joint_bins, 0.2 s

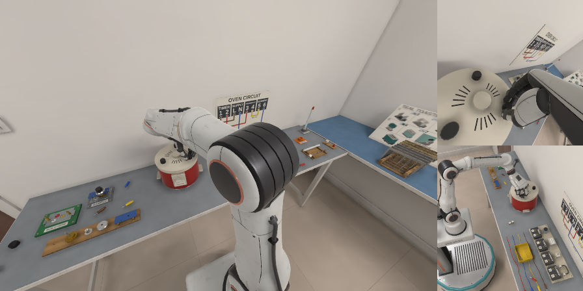R joints -18 7 102 -61 77 66, 610 48 177, -2 -1 -100, 57 -82 -1, 17, tips 22 47 178, 34 85 178, 9 85 178, -14 59 81, -31 59 74. Torso joints 384. Camera 21 124 682, 73 -30 -61, -38 -92 0

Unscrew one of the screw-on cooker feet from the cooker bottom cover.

138 111 148 153 77 87 4 128 128 128 128 128 128 128 128 128 128 128 128 128 128 128 128
